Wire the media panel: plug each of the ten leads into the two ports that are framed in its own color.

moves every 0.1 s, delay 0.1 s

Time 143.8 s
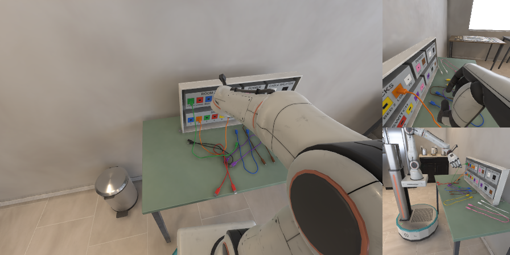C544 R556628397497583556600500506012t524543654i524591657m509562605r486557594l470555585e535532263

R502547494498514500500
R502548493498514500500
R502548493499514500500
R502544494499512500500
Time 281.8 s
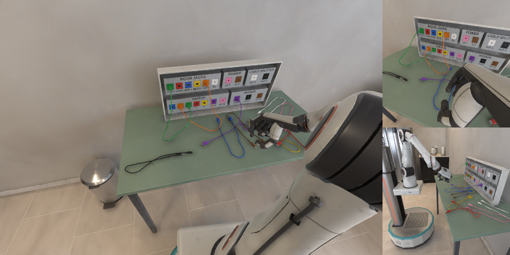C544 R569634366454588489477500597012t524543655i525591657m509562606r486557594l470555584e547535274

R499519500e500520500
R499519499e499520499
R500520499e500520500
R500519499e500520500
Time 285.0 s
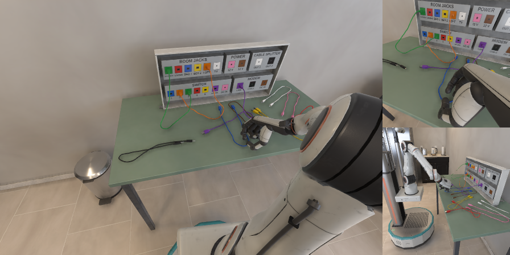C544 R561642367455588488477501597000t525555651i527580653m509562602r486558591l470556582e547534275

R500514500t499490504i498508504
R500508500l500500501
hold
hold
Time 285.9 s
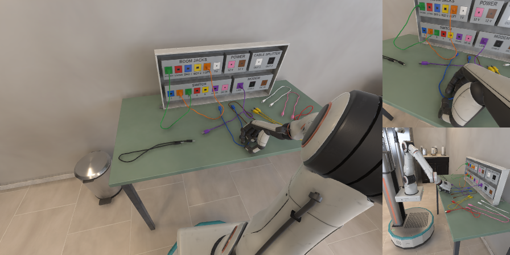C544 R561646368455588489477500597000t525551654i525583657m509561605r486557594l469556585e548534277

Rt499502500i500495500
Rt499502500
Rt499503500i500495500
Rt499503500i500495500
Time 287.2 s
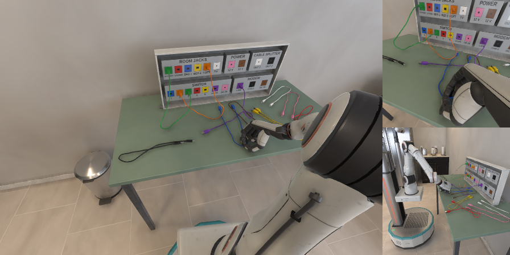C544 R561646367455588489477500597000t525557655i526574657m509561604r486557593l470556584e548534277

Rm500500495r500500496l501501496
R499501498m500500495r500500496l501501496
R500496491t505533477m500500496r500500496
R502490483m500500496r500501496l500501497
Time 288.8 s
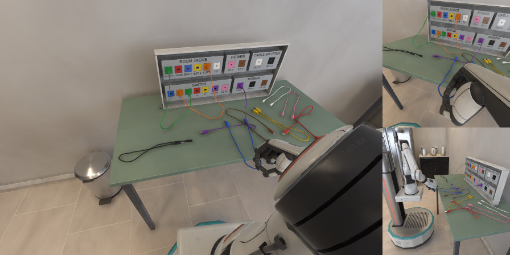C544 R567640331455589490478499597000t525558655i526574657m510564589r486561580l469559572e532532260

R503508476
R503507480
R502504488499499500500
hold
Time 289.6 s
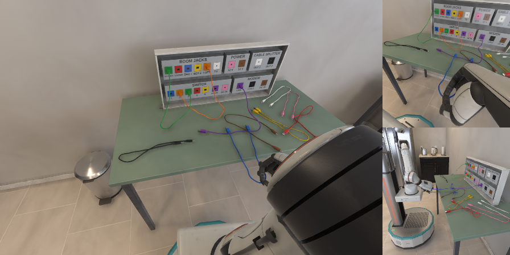C544 R568644321455589489477500597000t525558655i527574658m510565588r485562579l469560572e531532260

R499503501t502517490i504482488m500501499r500501498l500501499
R499507503t502516491i504483489m500500501r499501500l500500501
R499508503t501508497i502492495m500499505r500499502l500500503
R500507502t498488506i498513505m499500508r500495506l502496509
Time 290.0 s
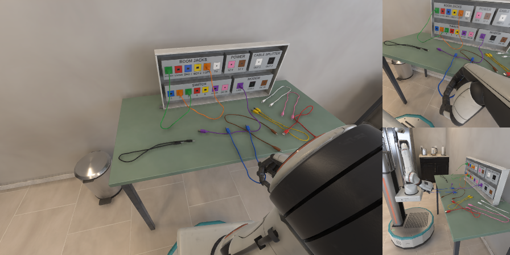C544 R568646321455588489477500597000t525557655i526574658m510565586r485562577l468561570e533532261

R500504501t496472509i495530509m499497517r500495514l502495511
R500501501t496468510i494533509l501497508
R499497503r500500508
R498493506t499492502i499507501m500500504r500500503l501500502
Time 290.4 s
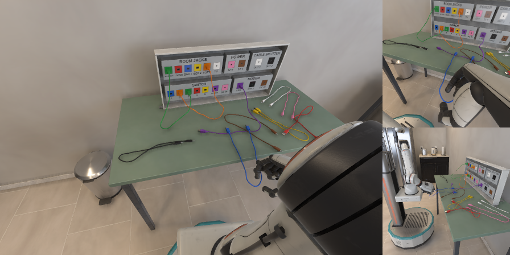C544 R568647322455588489477500597032t521530665i521604667m509562603r486557591l469556581e534532261

R498486510r500500503l501500502
R497478514l501500502
R496471519t501500500l501500502
R495469521
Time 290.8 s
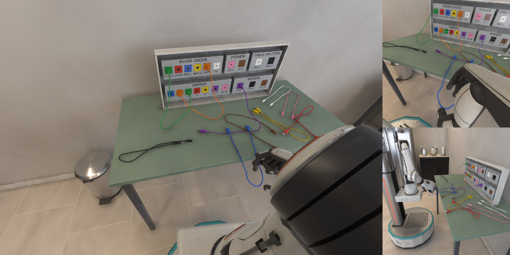C544 R566640327455589489477501597037t521526666i521607667m509562606r486557594l470556583e530532259

R497479514
hold
hold
R500501500
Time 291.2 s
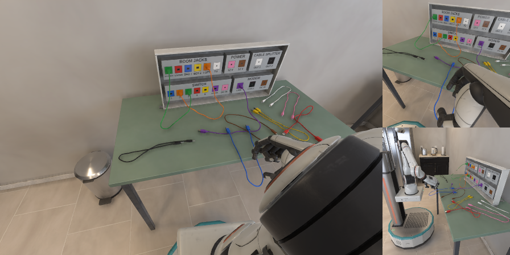C544 R565632332455589489477501597037t521526666i521607667m509562606r486557594l470556584e529532257

hold
hold
R496499511501502496500t501505491i502495491
R492499524502503492500t503510489i503490489
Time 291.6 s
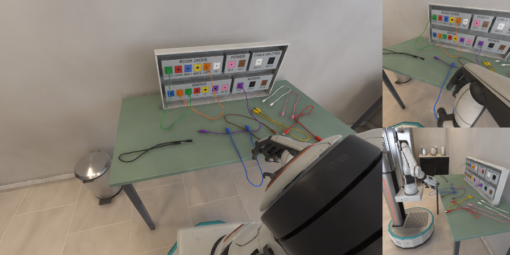C544 R565633333455589489477500597037t521526666i521607667m509562606r486557594l470556584e528532257

R488499536502505489500t502511490i502489491
R486499543503508487500t502509496i502490497
R484498546503511486500t501506499i501494500
R484498545503514487500i500495500
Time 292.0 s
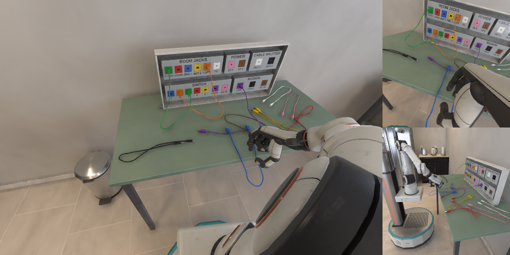C544 R561633349470595494486502599018t524539655i524594657m509562606r486557594l470556584e525533250

R486497541503517490500t500503500i500498500
R488498535502517493500t500502499i501495498m500500499r500500499
R489498530502517496500t499498500i500499500m500501500
R491498525503517497500t500501499i500497499m500501500
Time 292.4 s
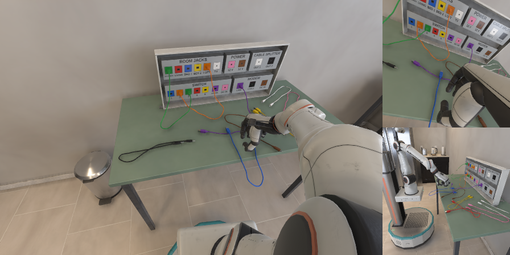C544 R555633366481598499509503600012t525542654i525589656m509562605r486557594l470556584e528534246

R492498520503517498500t501512496i502489495m500500497r500501497l500500498
R492499517502516500500t500502500i500501500m500500501r500501500l500500501
R493499515502516501500m500500501r500500501
R494499513502517501500
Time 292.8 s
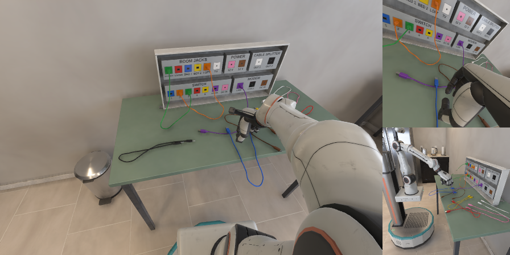C544 R552632375482598505534501594005t525547653i526586655m509562604r486558593l470556584e531533245

R495499511502517502500
R495500509503517503500
R495500508504517503500
R495499506504518504500
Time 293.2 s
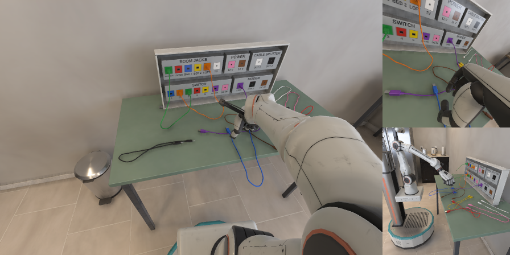C544 R549632380481597513556500583012t524543654i525590656m509562605r486557594l470556585e533533246

R496499505504518504500
R496500504504517504500
R496500503505517504500
R496500502506517504500
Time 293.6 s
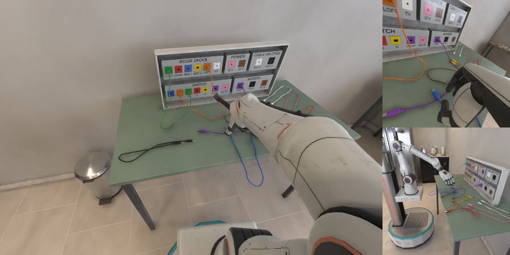C544 R547632382479595523574500567012t524543654i525590656m509562605r486557594l470556585e535533246

R496500501506518504500
R496501500506517503500
R496500499506516503500
R497500499506515503500
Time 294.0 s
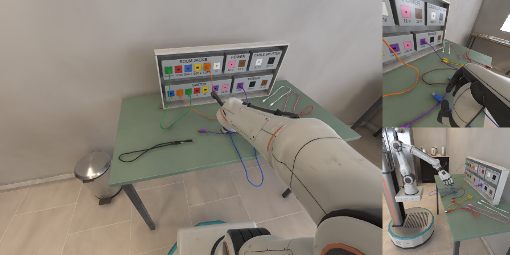C544 R545632384483591538590499543012t524543654i525590656m509562605r486557594l470556585e537533247

R497500499506514502500
R497501499506512502500
R498501499505510501500
R498501498503508501500
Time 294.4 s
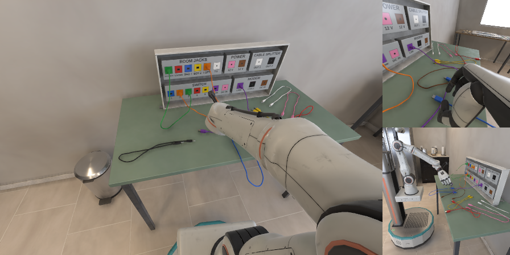C544 R544632384488586549597499524012t524543654i525590656m509562605r486557594l470556585e538533249

R498500499502505501500
R500499500501503501500
R500500500
R500500499500500500500
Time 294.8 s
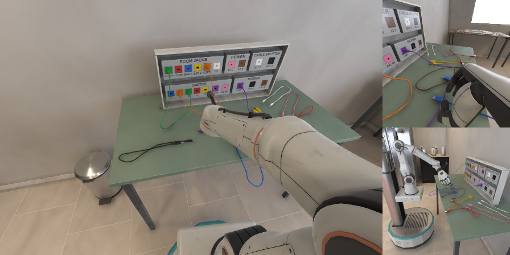C544 R544632384491585553599500517012t524543654i525590656m509562605r486557594l470556585e538532251

hold
hold
R502505508
R504511516499501500500
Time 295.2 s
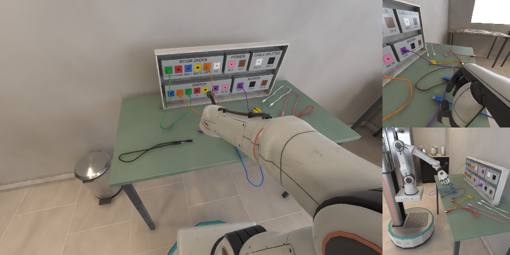C544 R544632384491585553598500517012t524543654i525590656m509562605r486557594l470556585e538532252

R504516518499502501500
R504517516500502500500
R503517510501502500500
R501517504
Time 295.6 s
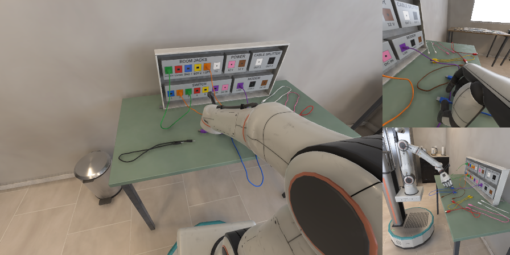C544 R545639391492585552599500515012t524543654i525590656m509562605r486557594l470556585e535532264

R500516500
R500513499
R500507500
hold
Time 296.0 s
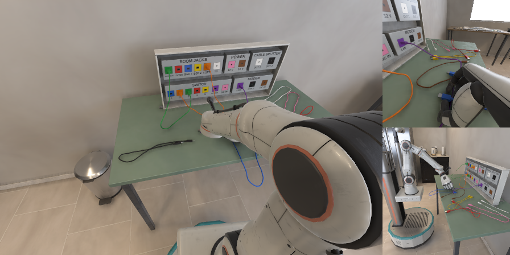C544 R545646392492585552599500514012t524543654i525590656m509562605r486557594l470556585e534532268

Rt500499501
hold
Rt500503501i500498501
Rt500505501i500496501
hold
Ri500495500
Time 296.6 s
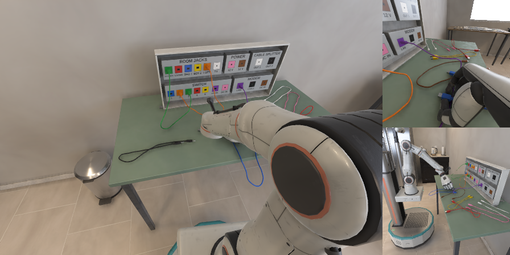C544 R545646392492585552599500514007t525547655i525587657m509562605r486557594l470556585e534532268

Rt499502500i500495500
Rt499502500i500495500
Rt499503500i501495500
Rt499503500i501495500
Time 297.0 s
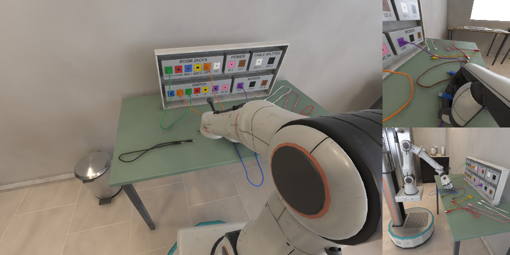C544 R545646392492585552599500514003t525549655i526583657m509562605r486557594l470556585e534532268

R501502499t500504498i501495498r500500499l500500499
Rt501515493i503485492m500500496r500500496l501500496
Rt502525487i504477485
Rt503527486i505475484m500500495r500500496l501501496
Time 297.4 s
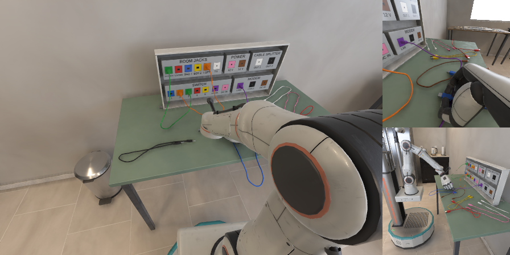C544 R545646392492585552599501514000t526550654i527580656m509562602r486557591l470556582e534532268

Rm500500495r500500496l501501496
Rr500500496
Ri505475484m500500496r500501496l501501497
R501499500t503527485m500500496r500501496l500501497
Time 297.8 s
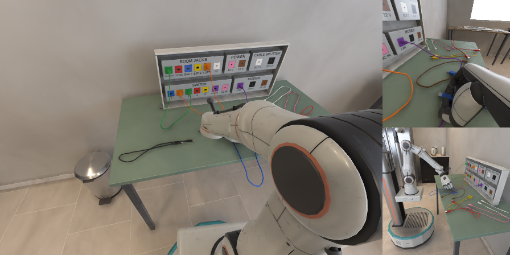C544 R545646392492585552599500514000t526550654i526580656m509562597r486557586l470557578e534532268

R501495500
R500490500t503526486i505476485m500500496r500501496l500501497
R500486499t502522489i504479488m500500496r499501496l500501497
R500482499t501517492i503483491m500501496l500501497
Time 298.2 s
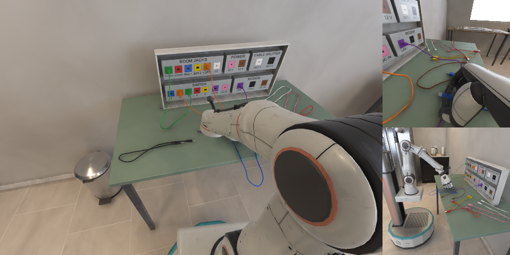C544 R545642392492585552599500514000t525550654i526580656m509562592r486558581l469559574e535532265

R500478500t501513494i503487493m500501496r499501497l500501497
R500477500m500501497r500502498l500501498
R500477500m500501499
R501481500r500503500
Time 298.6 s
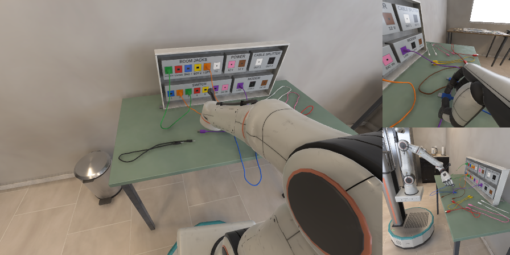C544 R545633392492585552599500514000t525550654i527581657m509564588r486560579l469560571e536532260

R501485500
R501492500
R500497499
hold
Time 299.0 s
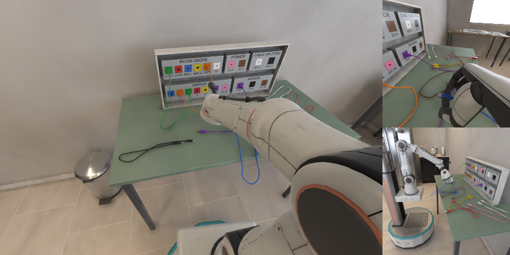C544 R545629392492585552599500514001t525550654i527581657m509564588r486562579l469560571e536532258

hold
R493492504500499500500
R484483508
R477474512500499500500t502514493i502486492m500500501l501500501
R472470515500498501500
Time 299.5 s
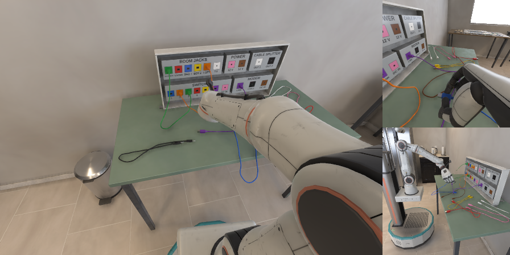C544 R541624394492585552599500515001t525550654i527581657m509564588r486562579l469560571e536532259

R469467516499498501500t502517492i502484491r499500500
R468466516499498501500t503519491i502481489
R468465516500498501500t503522489i502479487
R468465517501497501500t504524487i504476485
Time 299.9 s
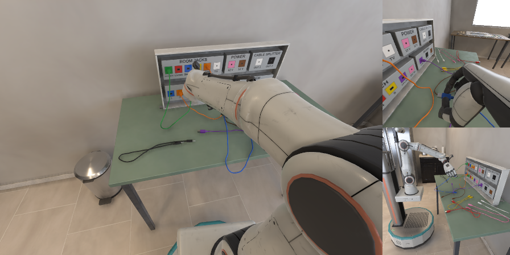C544 R527609401490585551598501517001t525550654i526581657m509564589r485562579l469560572e535532264

R468464517500497501500t504527485i506474483
R468465516500498501500
R467465517500498501500
R468467517501497501500
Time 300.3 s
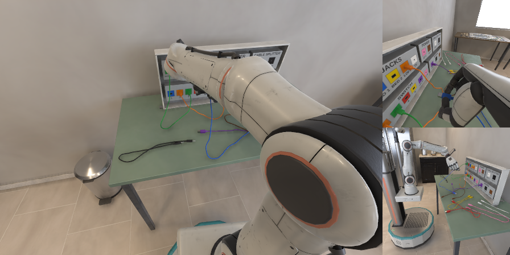C544 R512594408488585551598502520000t525551654i526581657m509564589r485562579l469560572e531532272

R473474521
R478484525501498501500
R485496527
R492505525
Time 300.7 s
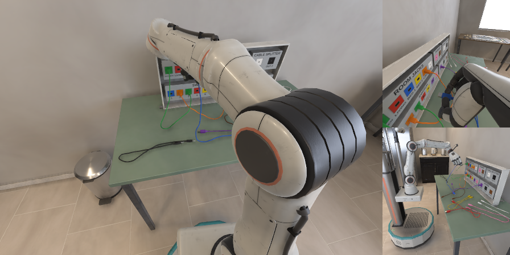C544 R501585417486585551597502523000t525551654i526581657m509564589r485562579l469560572e525535282

R496508523
R497507519501500501500
R499504511
hold
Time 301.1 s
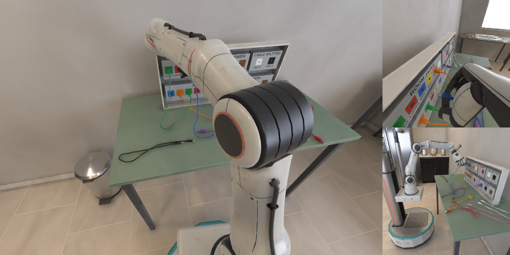C544 R498588427486585550597503523000t525551654i526581657m509564589r485562579l469560572e522538290

R502498499
hold
hold
hold
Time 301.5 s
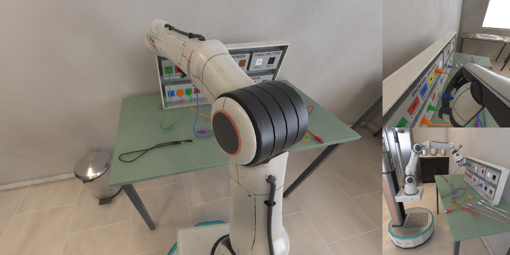C544 R498588427486585551597503523000t525551654i526581657m509564589r485562579l469560572e522538290

R502498498
hold
hold
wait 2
R499500507499501500500
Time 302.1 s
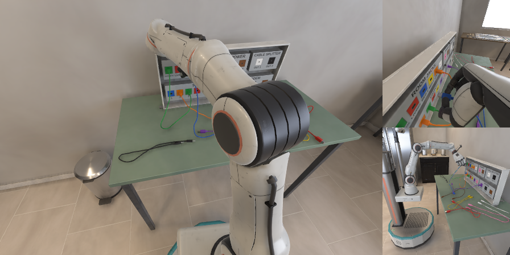C544 R498588427486585551597503523000t525551654i526581657m509564589r485562579l469560572e522537289

R497500514499503500500
R496501517499504500500
R496500516499504500500
R497500514499503500500
